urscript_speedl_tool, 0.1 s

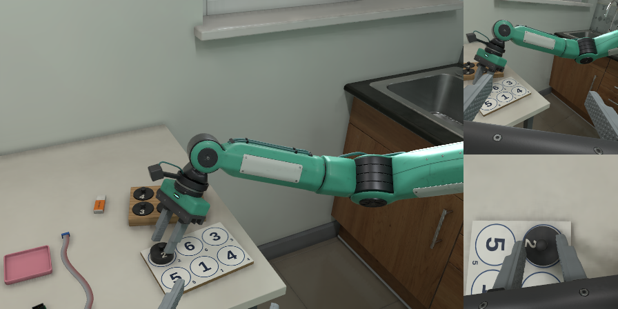R -120 672 715, -40 85 -35, -66 0 75, 36. L 6 456 379, 23 13 96, 97 6 -24, 110. Camera 1521, 2 53 85, 100 -3 0

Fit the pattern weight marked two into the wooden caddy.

speedl(in_tool([0.002, -0.001, 0.021, 0.00, 0.00, 0.00]), a=5) # right
rq_move(171) # right
speedl(in_tool([0.000, 0.000, 0.000, 0.00, 0.00, 0.00]), a=5) # left
rq_move(0) # left
